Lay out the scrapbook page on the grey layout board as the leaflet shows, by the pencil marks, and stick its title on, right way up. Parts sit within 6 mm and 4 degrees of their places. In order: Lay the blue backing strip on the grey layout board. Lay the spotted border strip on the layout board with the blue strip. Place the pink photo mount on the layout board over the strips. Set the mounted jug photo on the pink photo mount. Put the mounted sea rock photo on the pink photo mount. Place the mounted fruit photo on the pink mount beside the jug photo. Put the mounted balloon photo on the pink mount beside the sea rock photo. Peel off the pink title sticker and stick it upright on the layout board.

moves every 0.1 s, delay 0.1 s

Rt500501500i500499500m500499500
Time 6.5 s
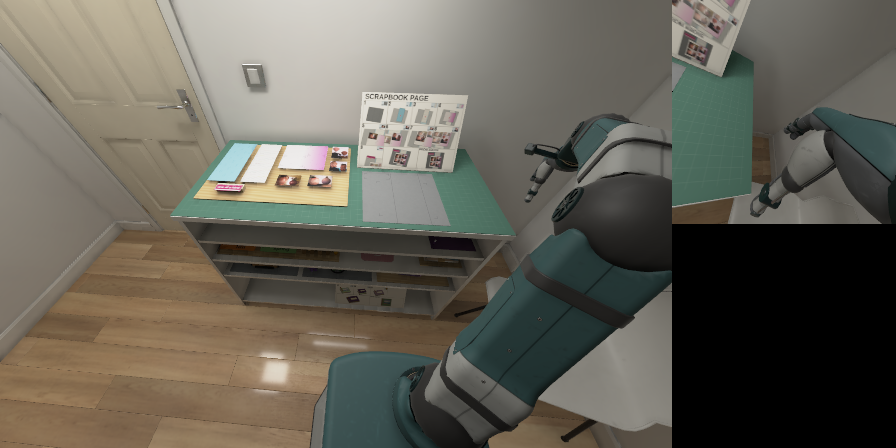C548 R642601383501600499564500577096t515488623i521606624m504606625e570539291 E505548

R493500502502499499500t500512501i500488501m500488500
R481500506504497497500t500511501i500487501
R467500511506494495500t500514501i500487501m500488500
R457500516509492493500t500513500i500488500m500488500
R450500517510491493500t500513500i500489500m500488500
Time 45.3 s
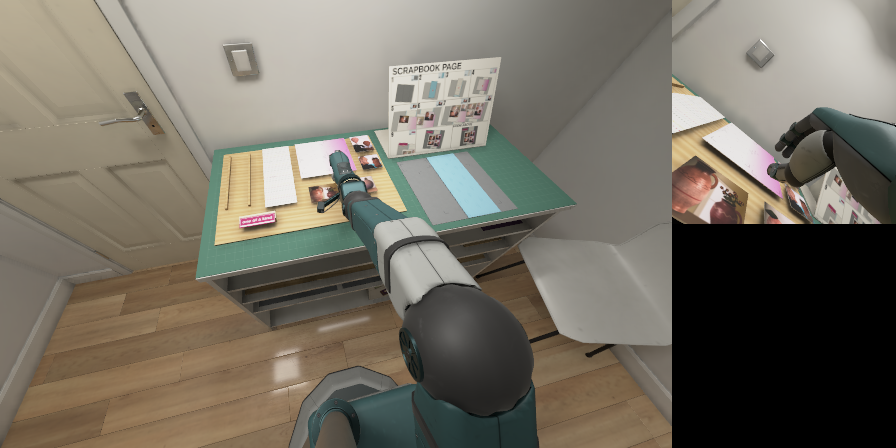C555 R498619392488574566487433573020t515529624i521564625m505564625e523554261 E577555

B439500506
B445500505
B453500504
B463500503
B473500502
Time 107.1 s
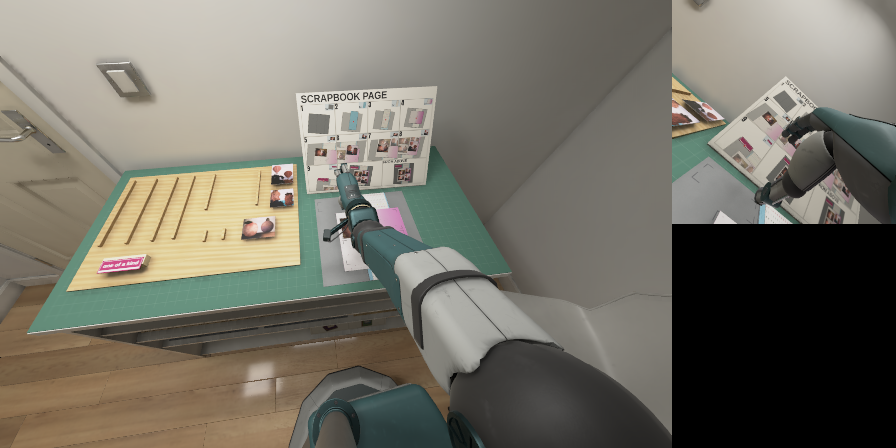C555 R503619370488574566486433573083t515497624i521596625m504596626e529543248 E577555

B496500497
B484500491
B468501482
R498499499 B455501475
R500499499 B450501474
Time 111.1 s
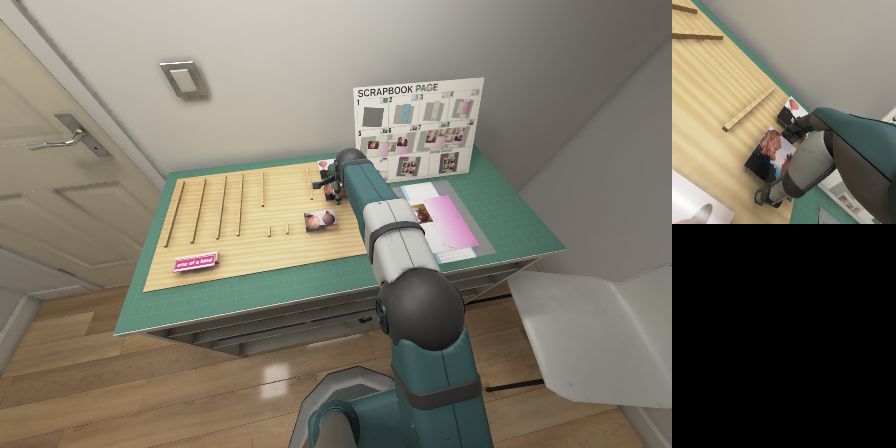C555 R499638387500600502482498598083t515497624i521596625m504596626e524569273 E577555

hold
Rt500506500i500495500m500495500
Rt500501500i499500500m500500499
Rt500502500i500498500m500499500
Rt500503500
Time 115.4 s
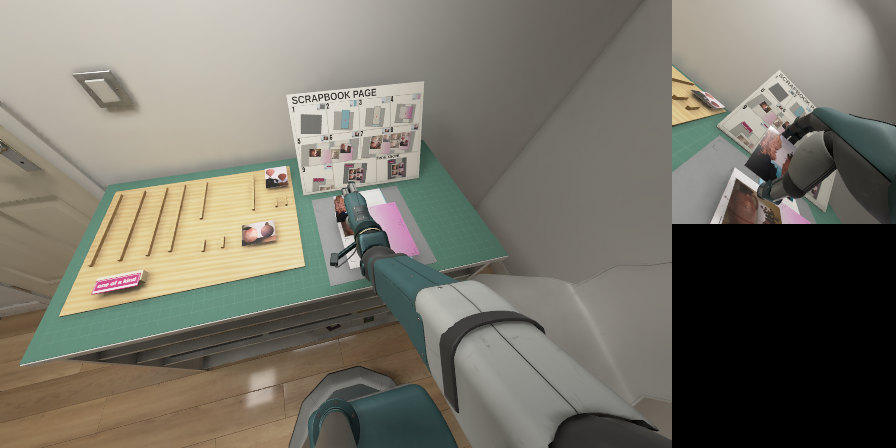C555 R508621355489576564487436575072t515503624i521590625m504591625e531537239 E577555

B539500508
R503500500 B551500509
B556500511
B556501512
B552500511
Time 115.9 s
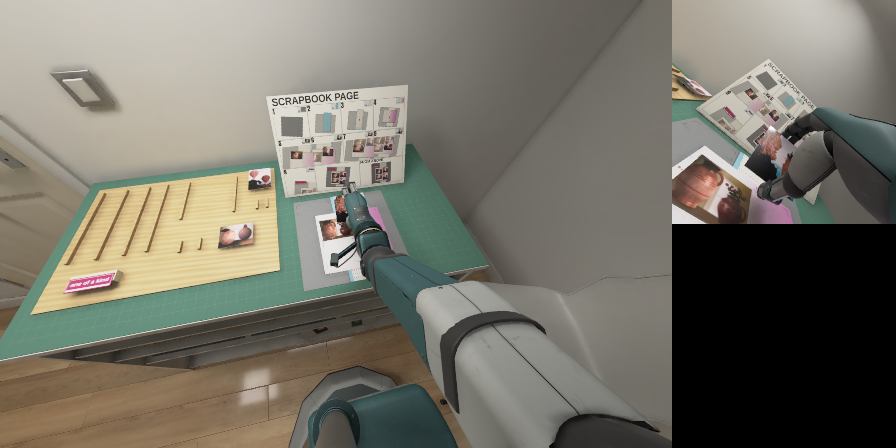C555 R508621355489576564487436575072t515503624i521590625m504591625e531537239 E577555

B542500507
B529500505
B513500503
hold
hold
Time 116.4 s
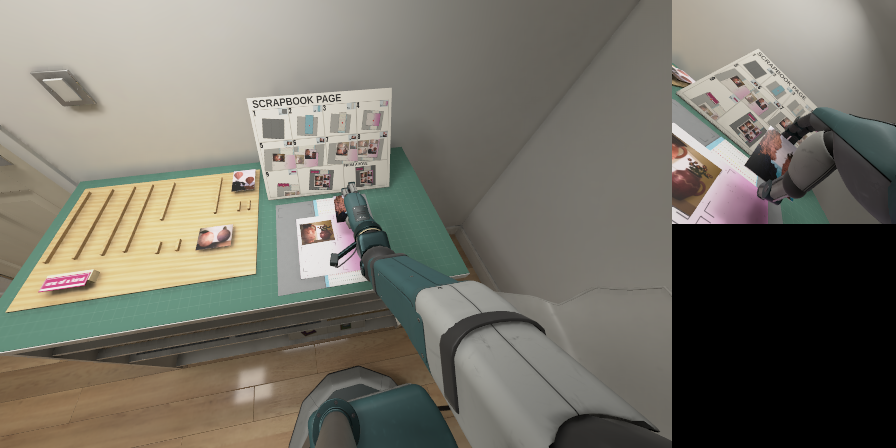C555 R508621355489576564487436575072t515503624i521590625m504591625e531537239 E577555

hold
hold
hold
hold
hold
R500502501493500499500
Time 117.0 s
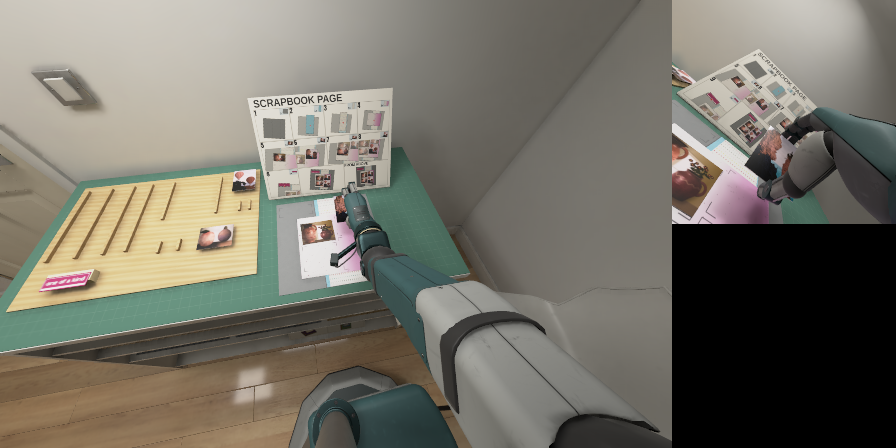C555 R508621355489576564487436575072t515503624i521590625m504591625e531537239 E577555

R500503502486500498500
R500503502483500497500
R500504502483500497500
R500505502483500497500
R501506503482500497500
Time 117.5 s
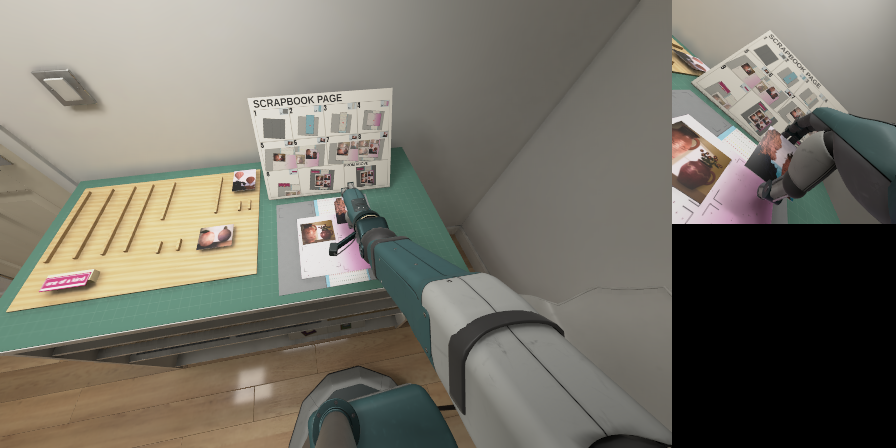C555 R508624355493591542485458589072t515503624i521590625m504591625e531537238 E577555

R501508503482500497500
R500510503483500497500
R500513502483500497500
R500515502484500497500
R500517502488500498500
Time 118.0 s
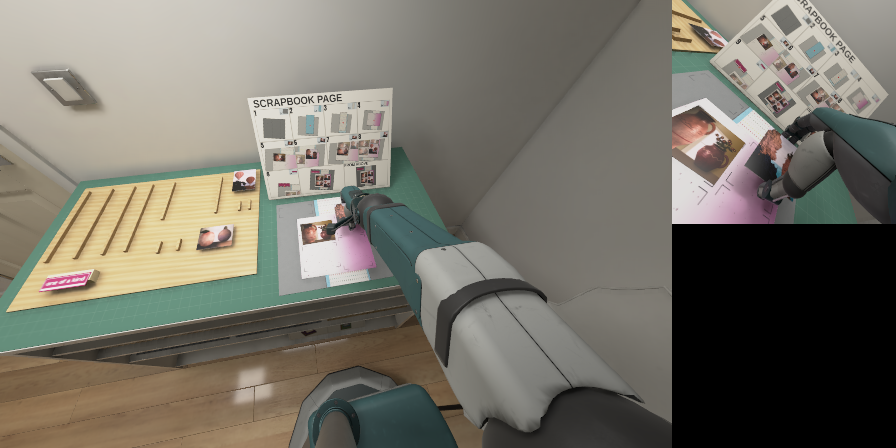C555 R508630355498599511484489598072t515503624i521590625m504591625e530541246 E577555

R500516501493500499500
R500513500
R500509500
R500505500
hold
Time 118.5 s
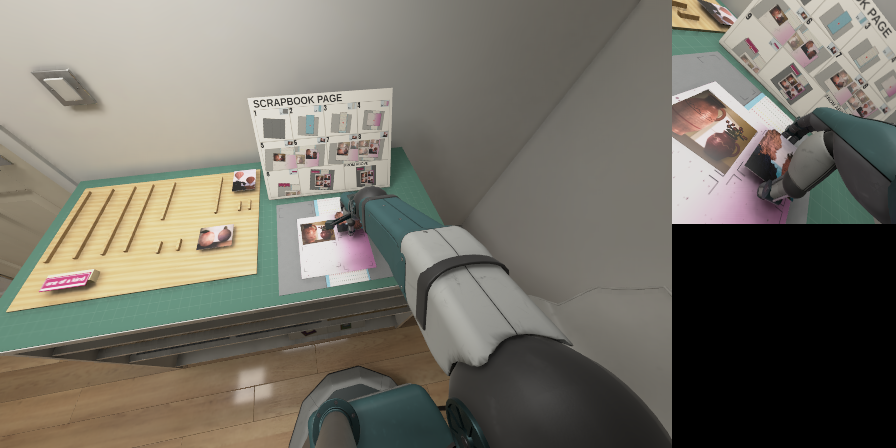C555 R508637355500600502484498599072t515503624i521590625m504591625e530543250 E577555

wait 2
Rt500501500
Rt500499500i500499500
Rt500498500i500502500m500502500
Rt500496500i500505500m500505500
Rt500494500i500508500m500506500
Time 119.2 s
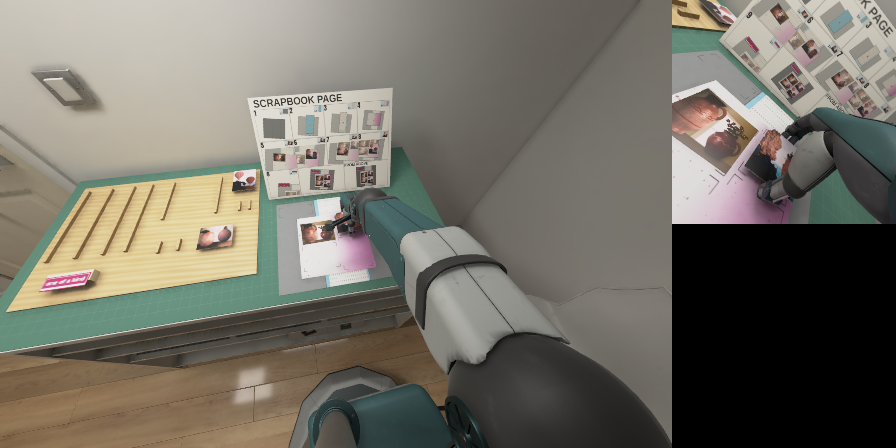C555 R508637355500600502484498599073t515502624i521590625m504591625e530543250 E577555

Ri500505500
Rt500498500
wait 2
R501499500
R501497500
R500494499
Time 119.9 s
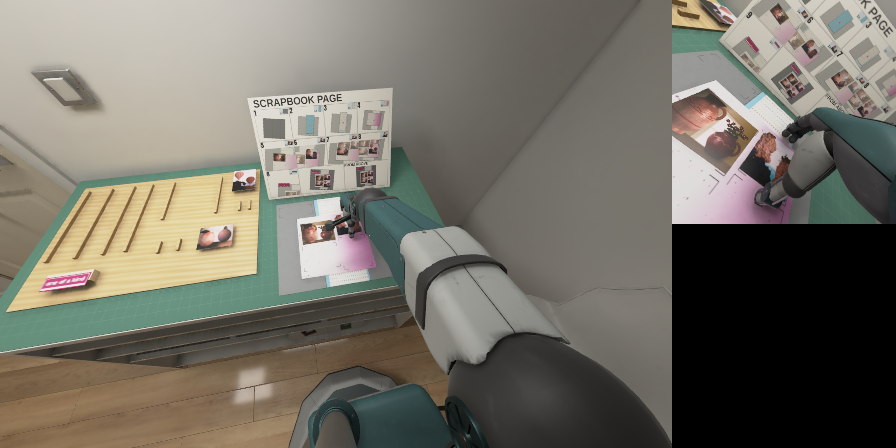C555 R509637355500600502484498599085t515497624i521597625m504597625e530543250 E577555

R499487499501500500500
R499478500504500501500
R498474501508500501500
R496475500513499502500
R495480501517499503500
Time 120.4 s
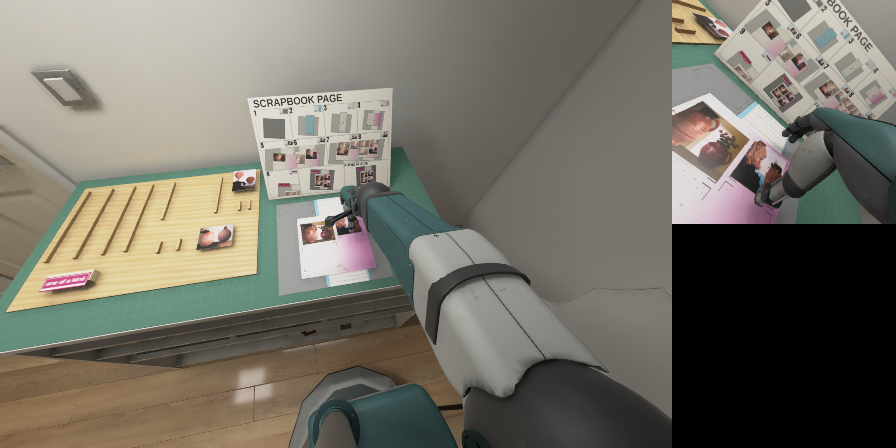C555 R508627356498599510483490598085t515497624i521597625m504597625e530539243 E577555

R495485501518499503500
R494489501518499503500
R494492500518499504500
R494495500518499504500
R494497501518499504500
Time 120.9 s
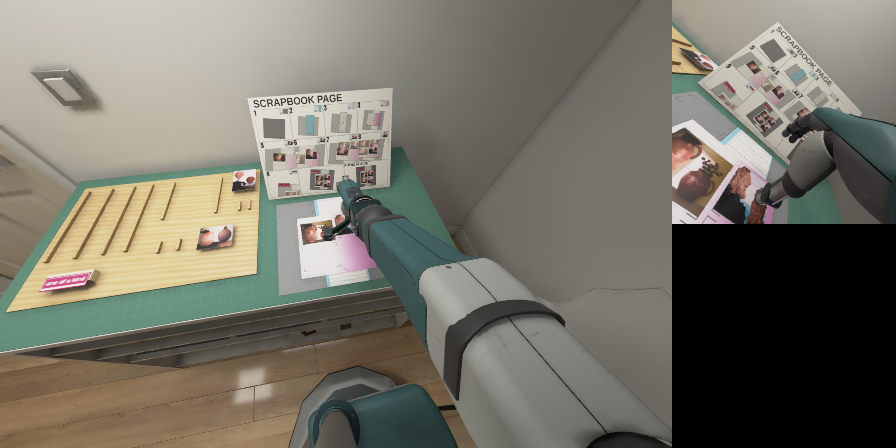C555 R505620358493592539483460590085t515497624i521597625m504597625e531537238 E577555

R494498502518499503500
R495499502517499503500
R496500501513499503500
hold
hold
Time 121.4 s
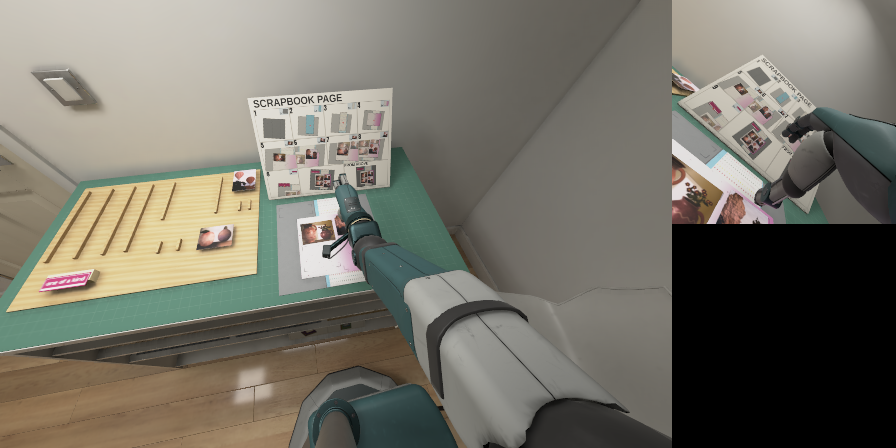C555 R502618359487575565485434574085t515497624i521597625m504597625e530538241 E577555

R500500500500500500500
hold
B497500499
B486500498
R500500499 B472500496
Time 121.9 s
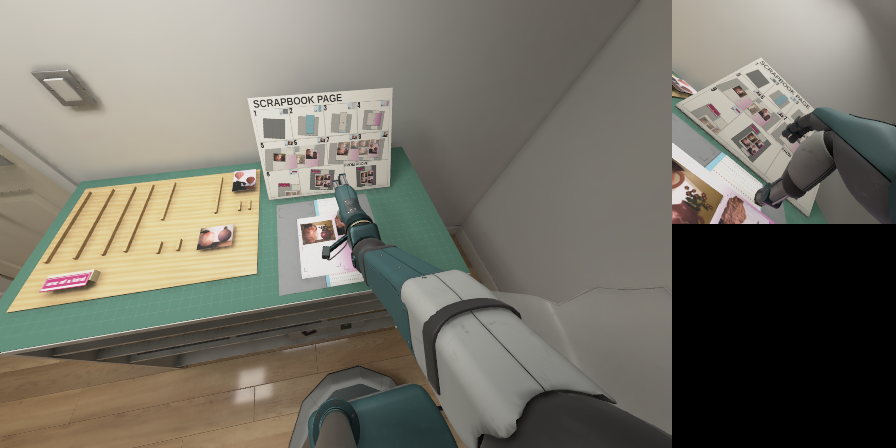C555 R501619359486574566485433573085t515497624i521597625m504597625e529538241 E577555

B458500493
B448500491
B442501490
B440501489
B442501491
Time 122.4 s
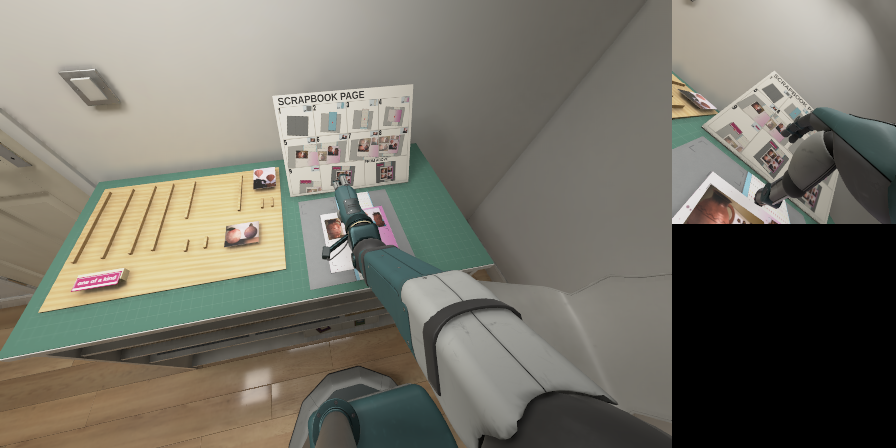C555 R502618359487574566485433573085t515497624i521597625m504597625e533538242 E577555

B448500493
B458500494
B471500495
B486500497
B492500500
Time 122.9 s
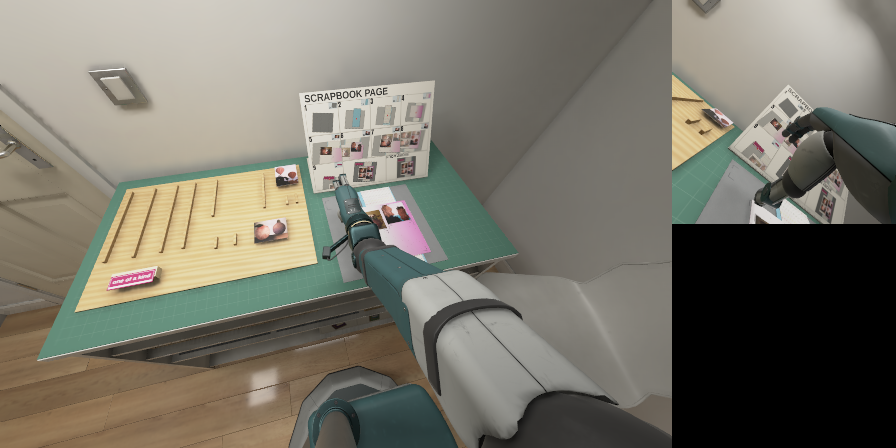C555 R502618359487574566485433573085t515497624i521597625m504597625e530538241 E577555

B483500502
B468500503
B455500503
B446500504
B441500504
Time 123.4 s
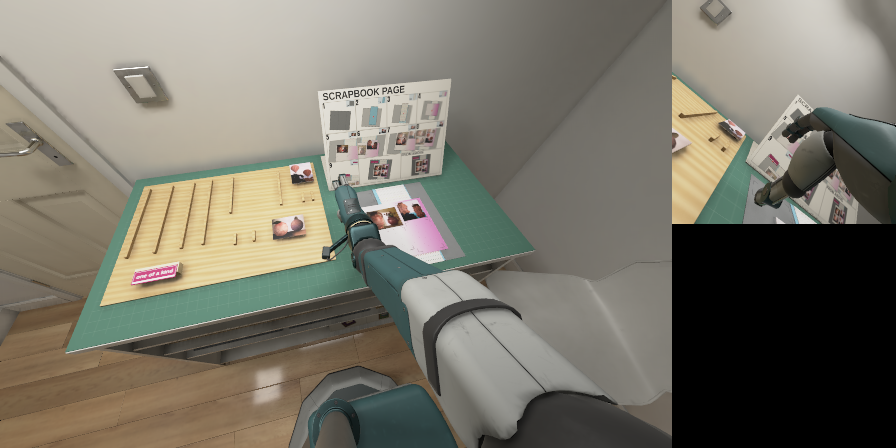C555 R502619359487574566485433573085t515497624i521597625m504597625e529538241 E577555

B440500504
B443500504
B451500504
B462500503
B476500501
